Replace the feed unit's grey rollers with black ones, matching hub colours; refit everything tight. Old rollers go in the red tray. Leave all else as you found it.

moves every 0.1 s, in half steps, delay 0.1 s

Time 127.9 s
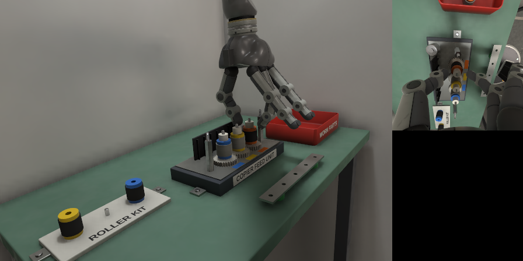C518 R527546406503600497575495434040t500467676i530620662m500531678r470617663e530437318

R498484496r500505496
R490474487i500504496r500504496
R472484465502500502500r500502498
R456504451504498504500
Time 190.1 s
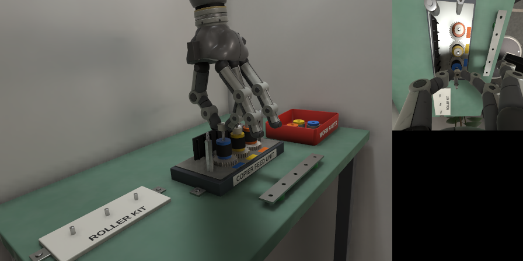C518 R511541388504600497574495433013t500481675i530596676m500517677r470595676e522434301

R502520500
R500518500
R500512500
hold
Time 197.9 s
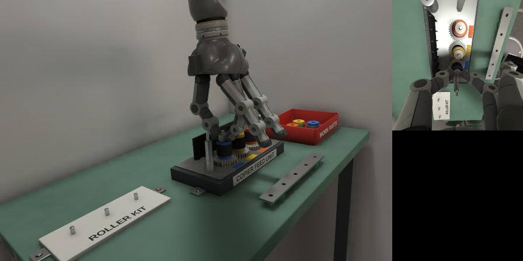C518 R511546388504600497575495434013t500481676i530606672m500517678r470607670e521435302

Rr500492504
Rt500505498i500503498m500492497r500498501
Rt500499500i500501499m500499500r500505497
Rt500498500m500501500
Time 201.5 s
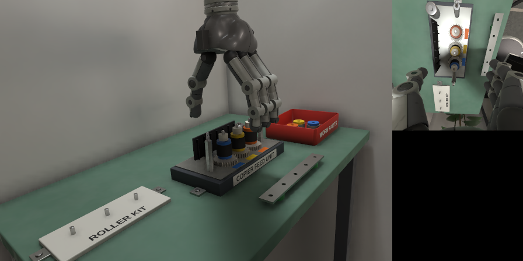C518 R514536387500600500575500434137t500418677i530579678m500578678r470579678e527428297

R529498489t500507500i500489500m500489500r500488500
R529498489t500507500i500489500m500489500r500488500
R529500489498500498500t500507500i500489500m500489500r500488500
R529498489t500508500i500489500m500489500r500488500
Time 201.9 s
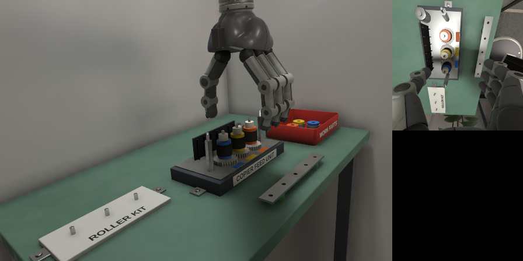C518 R521536385501600500575499433116t500426676i530566678m500565678r470565678e530425296

R529498489t500509500i500489500m500488500r500488500
R529500489t500509500i500489500m500488500r500488500
R529502491498500498500t500510500i500489500m500488500r500488500
R529502491t500510499i500488500m500488500r500488500
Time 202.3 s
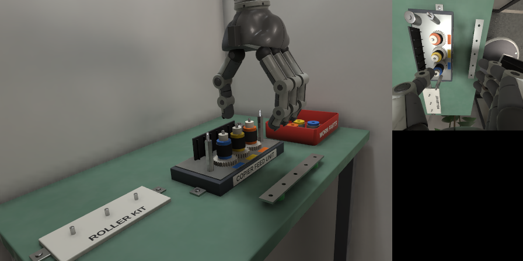C518 R527536382501600499575499433093t500435677i530553678m500551678r470550678e533423294

R529504489t500511499i500488500m500488500r500488500
R529506489500500498500t500511500i500488500m500488500r500488500
R527510489t500511500i500488500m500489500r500495500
R525514491t500512500i500494500m500494500r500495500
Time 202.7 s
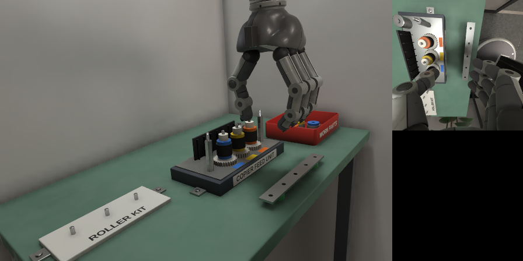C518 R534537380502600498575497433068t500446676i530539679m500537678r470536678e536421294

R523516491t500512500i500495500m500496500r500496500
R521518492498500498500t500512500
R519524492t500508500i500499500m500499500r500499500
R515526494t500503499i500497499m500498499r500497499
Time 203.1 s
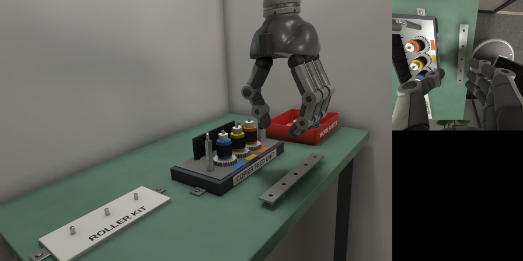C518 R539540377503600497575496433048t500459676i530531679m500530678r470531678e537421294

R511526495t500503500i500499500m500500499r500499500
R510528497500500498500t500503500i500498500m500499500r500499500
R508530499t500507499i500497500m500497500r500497500
R506530497t500503500i500501500m500501501r500501500
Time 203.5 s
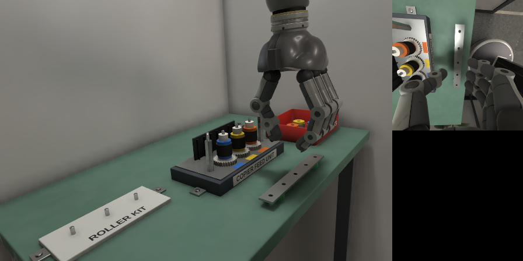C518 R542547376504600497574495433042t500464676i530530678m500529678r470529678e535423297

R504530498t500503500i500499500m500499500r500499500
R502530500t500500501i500502500m500502500r500502500
R500528500
R500520500498500500500
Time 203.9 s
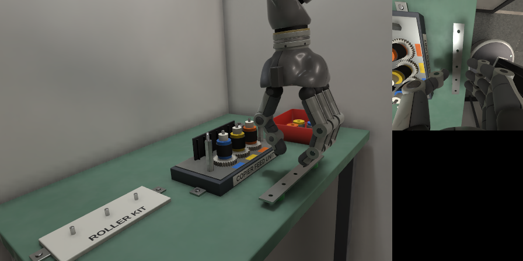C518 R543554376504600497574495433038t500468676i530529678m500529678r470529678e533425300

R500508500
hold
hold
hold
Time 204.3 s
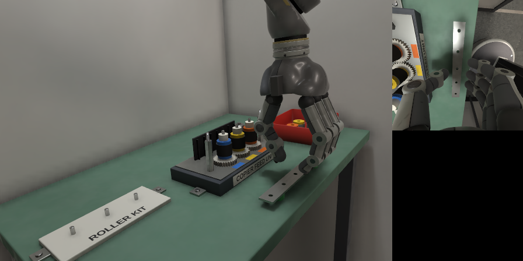C518 R543556376504600496574494433039t500467676i530530678m500530678r470530678e531427301

R502514500
R502526500
R500530500
R502528500
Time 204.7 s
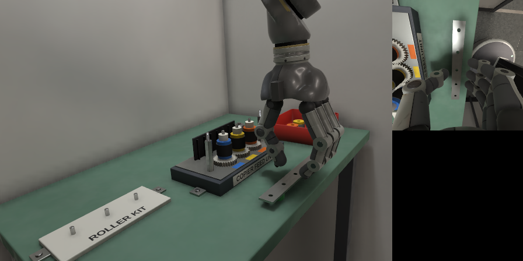C518 R543559376504600496575494434039t500467676i530530678m500530678r470530678e530428303

R502522498
R500514500
R500506500502500500500
hold
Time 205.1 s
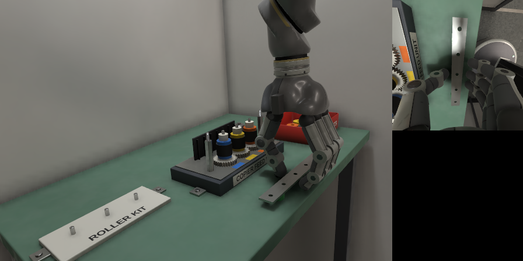C518 R543564376504600496575494434039t500468676i530530678m500530678r470530678e529430305

hold
Rt500505500i500495500m500496500r500496500
Rt500506500m500495500
Ri500495500r500496500
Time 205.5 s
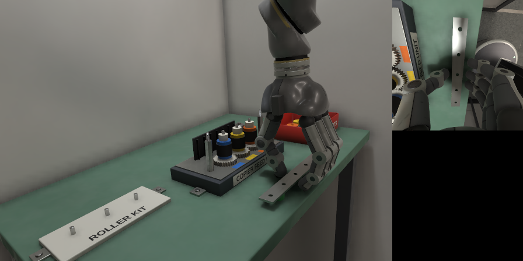C518 R543564376504600497575495434036t500469676i530528678m500528678r470528678e529430305

Rt500506500i500495500m500495500r500496500
Rt500506500i500495500m500495500r500496500
Rt500506500i500495500r500496500
Rt500501500i500495500m500495500r500496500
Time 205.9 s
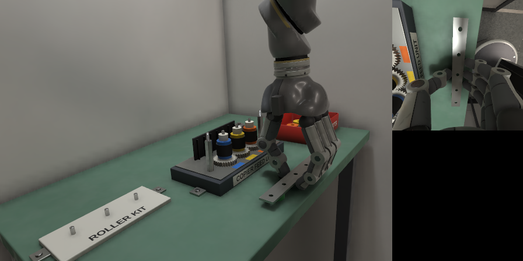C518 R543564376504600497575495434024t500475676i530523678m500523678r470524678e529430305

Ri500500499m500501500r500495500
Rt500504499i500498499m500499500r500499500
Rt500508497i500498499m500498499r500499499
Rt500510497i500495499m500496499r500498499
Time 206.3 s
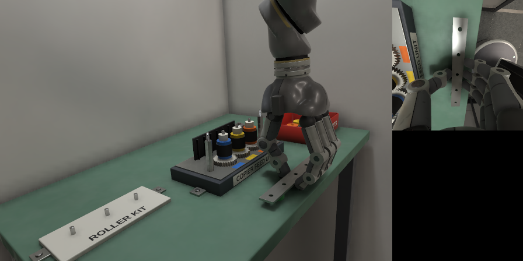C518 R543564376504600497575495434024t500475676i530522678m500522678r470522678e529430305

hold
Rr500497499
hold
hold
R500494500
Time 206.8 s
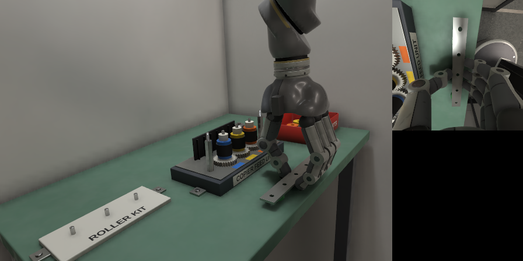C518 R543564376504600497574495433022t500477676i530522678m500522678r470522678e529430305

R500484500
R500472500
R498462502
R496446502
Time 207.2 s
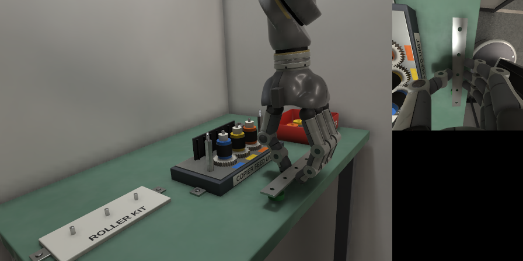C518 R543560376504600497575495434022t500477676i530522678m500522678r470523678e530429303

R495432507
R487424512
R478424519
R463436532
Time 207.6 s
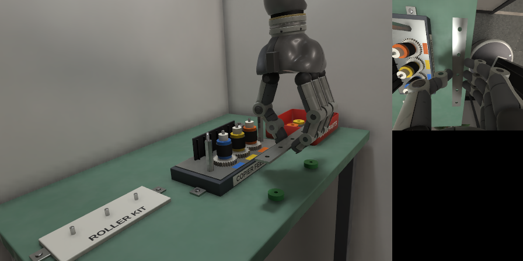C518 R541545378504600497575495433022t500477676i530522678m500522678r470523678e534423297

R452452542
R443472551
R440490553
R443500551
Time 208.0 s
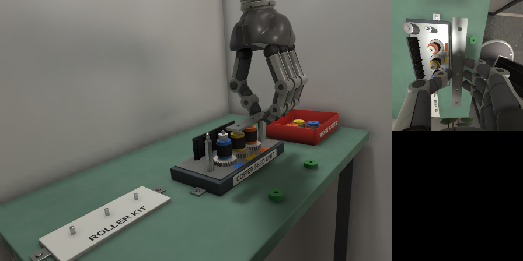C518 R530536388504600496574494434022t500477676i530522678m500522678r470523678e532425299

R451502546
R462502535
R474502523
R487500510
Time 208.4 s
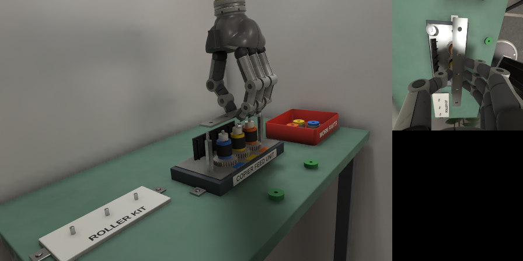C518 R520536397505600496574494434022t500477676i530522678m500522678r470523678e526433306

hold
hold
hold
R500508500
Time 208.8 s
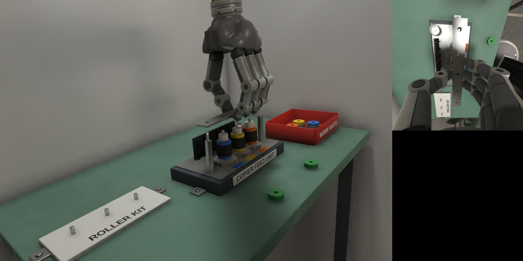C518 R519536397504600496575494434022t500477676i530522678m500522678r470523678e525434307

R500514500
R500518500500502500500
R500518500
R500518500
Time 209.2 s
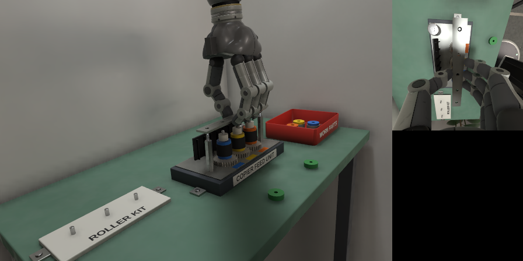C518 R519540397504600496574494433022t500477676i530522678m500522678r470523678e524435308

R500516500
R502516500
R500514500
R500508500
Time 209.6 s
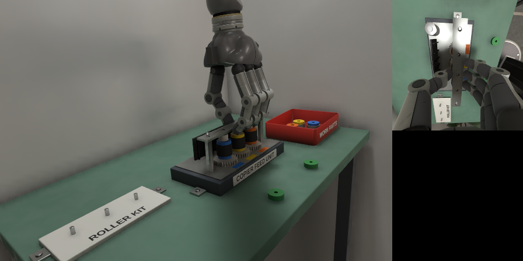C518 R519544397504600496574495433022t500477676i530522678m500522678r470523678e523437309

hold
R500500500
hold
R500502500t500505499i500496499
Rt500502500i500499500m500499500r500499500
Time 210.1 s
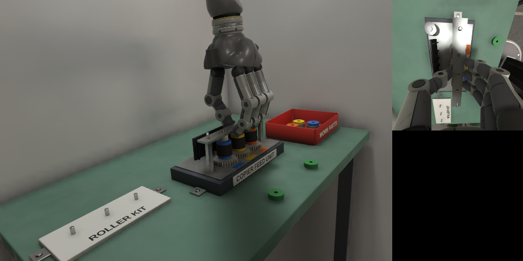C518 R519544398504600496574495433022t500477676i530522678m500522678r470523678e523437309

Rt500499500i500501500m500501500r500501500
Rt500498500i500503500m500503500r500503500
Rt500497500i500504500m500504500r500504500
Rt500496500i500505500m500505500r500505500
Rt500492500i500507500m500506500r500506500
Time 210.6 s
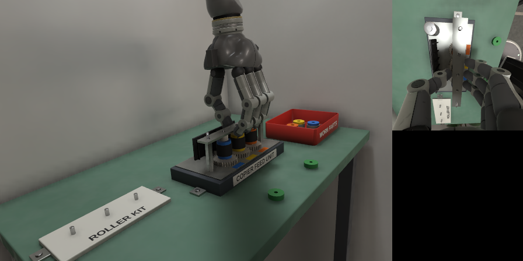C518 R519545397504600496574495433027t500475676i530524679m500525678r470525678e523437309

Rr500504500
hold
hold
R500498500
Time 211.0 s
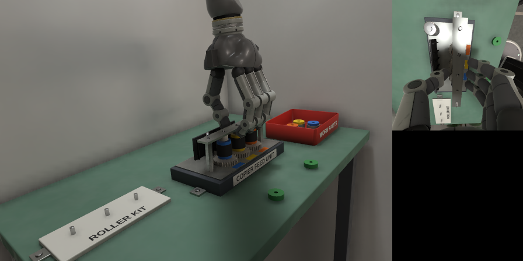C518 R519545397504600496574495433039t500468676i530531679m500530678r470530678e523437309

R500488500
R500476500
R500464498504500504500
R500460498507500507500
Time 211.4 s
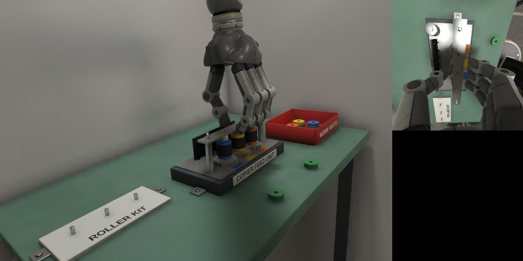C518 R519542397504600496574495433040t500467676i530531679m500531678r470530678e524436308

R502472498505500505500
hold
hold
R500500500
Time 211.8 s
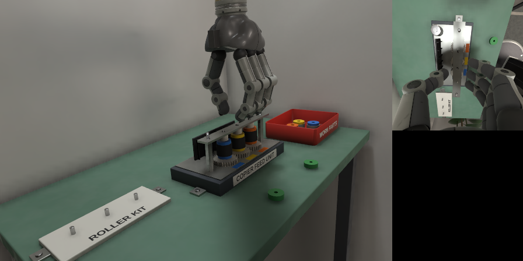C518 R519536397500600500574500433040t500467676i530531679m500531678r470530678e527432305

hold
hold
Rt500497501i500504501m500503501r500505501
Rt500483505i500525504m500517504r500520503
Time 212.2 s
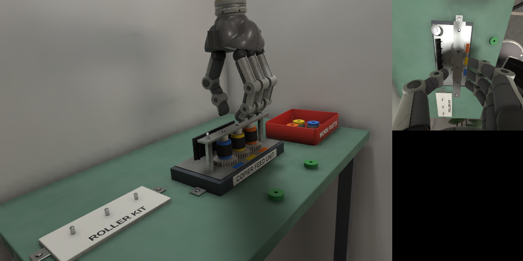C518 R519536397501600500574500433041t500467676i530531679m500531678r470531678e527432305

Rt500461505i500558499m500539504r500557500
Rt500448500i500572487m500549500r500573489
Rt500459496i500562479m500543495r500565480
Ri500536482r500541478
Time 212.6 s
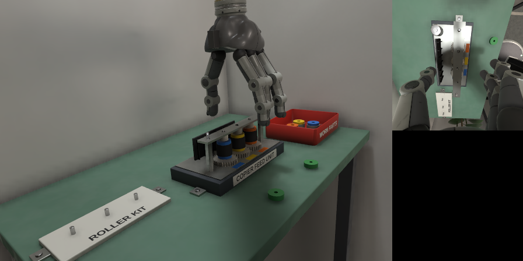C518 R519536397501600500574499433123t500427682i530594676m500573683r470593677e527432305

Rt500486495i500517489r500521485
Ri500510492
Ri500508494r500505496
R503500494t500506499m500491500r500503498
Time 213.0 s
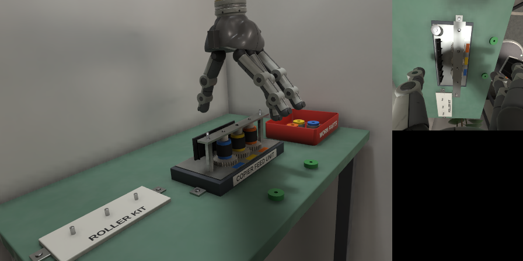C518 R519536397501600500574499433152t500409677i530621660m500590678r470622658e527432305

R508500479t500511500m500488500
R510498469t500511500m500488500
R512496464t500509499m500489499
R512498464t500508499m500489500
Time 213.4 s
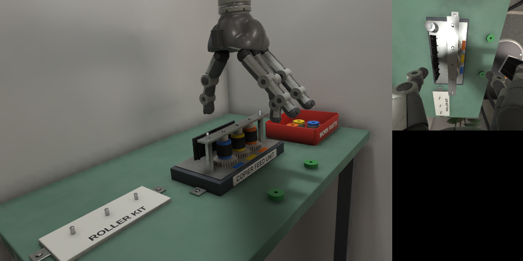C518 R520536392500600500574500433135t500419677i530625657m500577678r470625657e528430302

R512500462t500507499m500488500
R514500462t500506500m500488500
R514498462t500507500m500488500
R512498462t500508500m500488500
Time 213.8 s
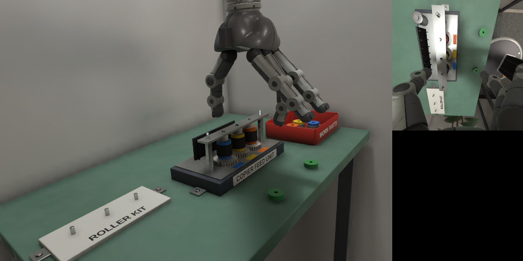C518 R523536384500600500574500433112t500427676i530625657m500562678r470625657e531425296

R512500462t500509500m500488500
R512502464t500509500m500488498
R512504464t500509500m500488492
R512506464t500510500m500488487
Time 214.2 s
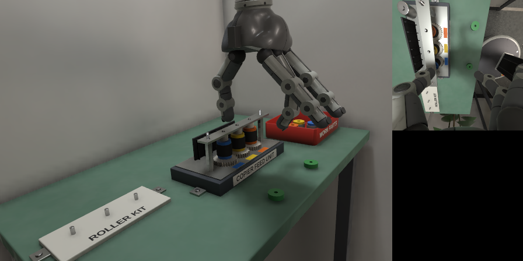C518 R526536376500600500574500433088t500436676i530625657m500547677r470625657e535421290

R512512464t500510500m500488485
R510518469500498500500t500510500m500489490
R509524473t500509498m500497494
R509528475t500511491m500498498
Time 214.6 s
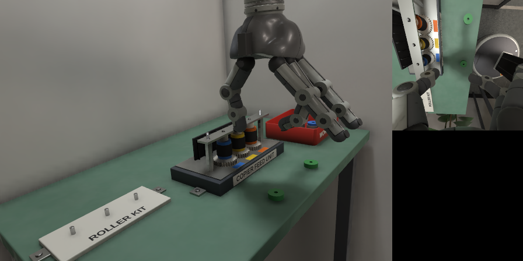C518 R528540368500600500575500434062t500447676i530625657m500532661r470625657e538418285

R508532479t500512487m500497499
R504534483t500512484m500497500e497502506
R505536487t500512489
R503536490t500506498i500499501m500498500
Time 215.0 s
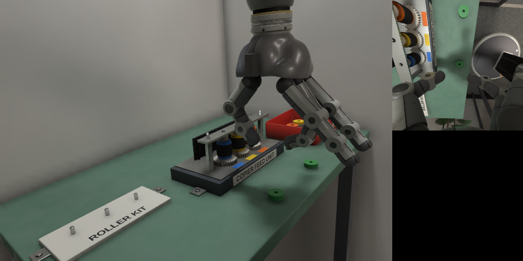C518 R530547364500600500575500434044t500462662i530625657m500530660r470625657e538418285

R503536494t500498505i500497503m500495499r500497502
R502538496t500497501i500499500m500500501r500499500
R502540496t500500497i500500499m500501500r500501499
R502536498t500503496i500502498
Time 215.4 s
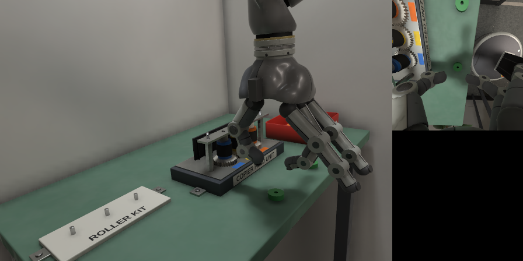C518 R530556362500600500575500434040t500464661i530623659m500527660r470623658e535421288

R500532500m500501500
R500524500t500503499
hold
hold
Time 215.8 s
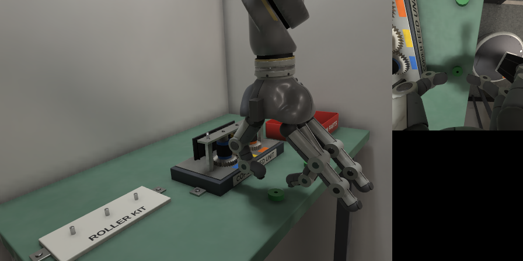C518 R530562362500600500575500434038t500467658i530625656m500529660r470625656e531424291

hold
Rt500501500
R500506500
R502516498
R502526498
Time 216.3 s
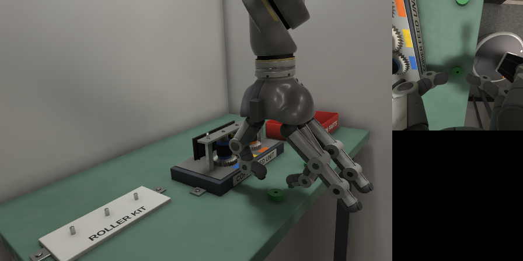C518 R530562362500600500575500434037t500468658i530625657m500529660r470625656e531424292

R500530498
R502526500
R500518500
R500510500
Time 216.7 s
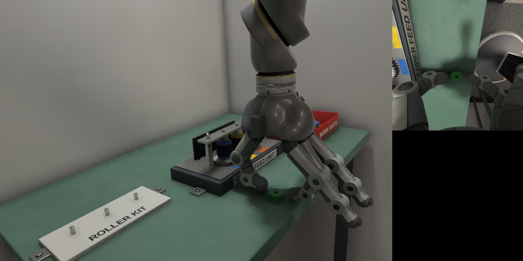C518 R531568362500600500575500434037t500468658i530625657m500529660r470625656e528427295

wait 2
R500500500
hold
Rt500505500m500495500
hold
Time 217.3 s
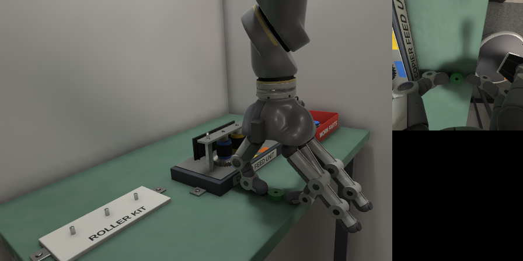C518 R531570362500600500575500434037t500469658i530625657m500529660r470625656e528427295

Rm500495500
Rt500503500m500495500
Rt500503500m500495500
Rt500503500m500495500
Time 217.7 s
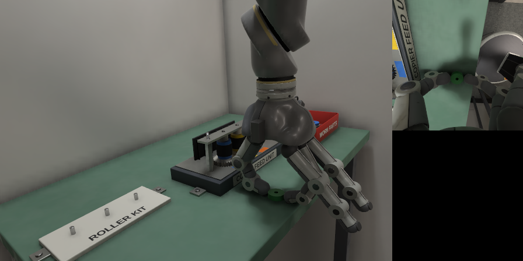C518 R531570362500600500575500434027t500473658i530625657m500523660r470625656e528427295

Rt500499500m500499500
Rt500501498i500498502m500497498r500498502
Rt500503497i500493506m500493496r500493506
Rt500505497i500493506m500491495r500493506
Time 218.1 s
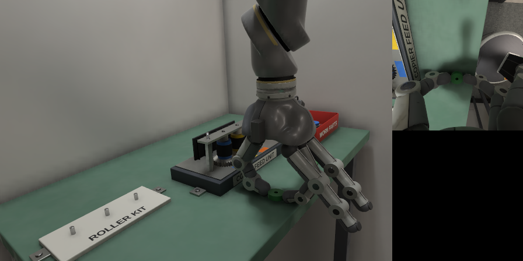C518 R531570362500600500575500434024t500473658i530625657m500521660r470625657e528427295

Ri500492506r500493506
Rt500506498i500492506m500491497r500492506
Ri500492506r500492506
Ri500492505r500492506
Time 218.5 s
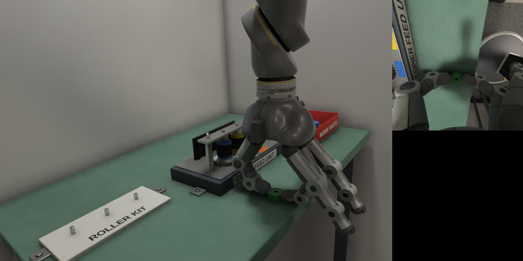C518 R531570362500600500575500434021t500474657i530616664m500519659r470617664e528427295

Ri500492505r500492505
R500494500i500492505r500492505
R500486500i500492505r500495503
R500470500i500492505r500495503
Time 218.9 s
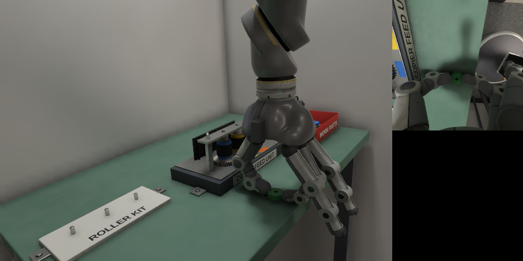C518 R531569362500600500575500434021t500475657i530606671m500519660r470606671e528427295

R500452500
R498432500
R496412502
R483408512
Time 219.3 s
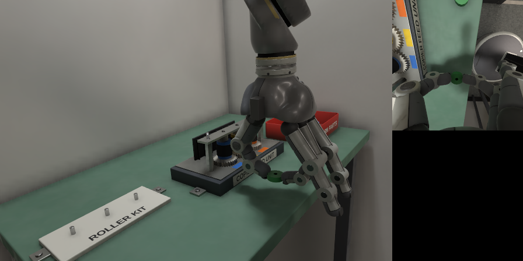C518 R530559362500600500575500434021t500475657i530598675m500519660r470602674e533422289

R465414524
R444438537
R425468547
R419492552
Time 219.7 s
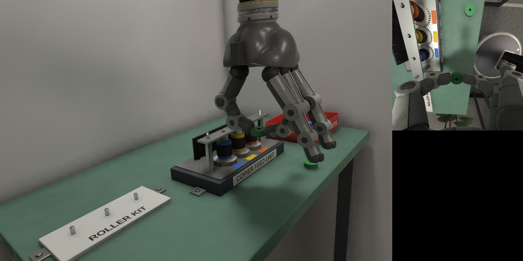C518 R523540367500600500575500434021t500475657i530598676m500519660r470601674e537419284

R423504551
R438506541
R455506529
R474504515
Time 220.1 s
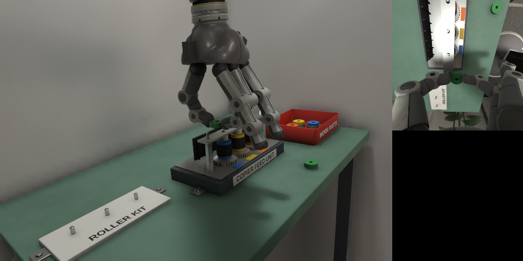C518 R507540377501600500575499434021t500475657i530598676m500519660r470601674e525428291

R491502505
hold
hold
R500508502
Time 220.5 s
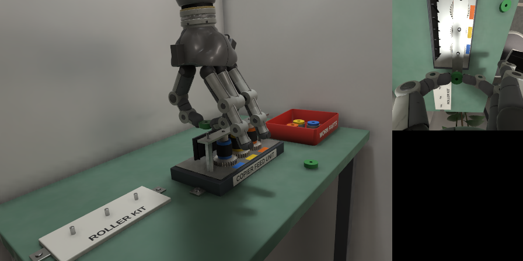C518 R503541379501600500575500434021t500475657i530598676m500519660r470601674e523430292

R500516502
R500520500
R502518498
R500512500
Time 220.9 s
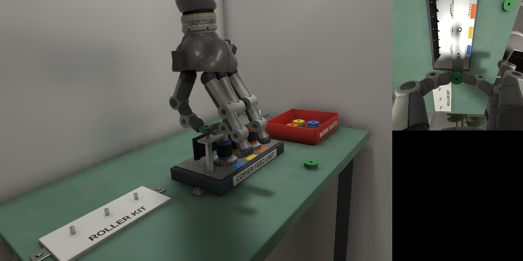C518 R503544379500600500575500433021t500475657i530598676m500519660r470601674e522431293

hold
R500500500
hold
Rt500504499i500500499m500493497r500499500
Rt500501500i500500499m500497499
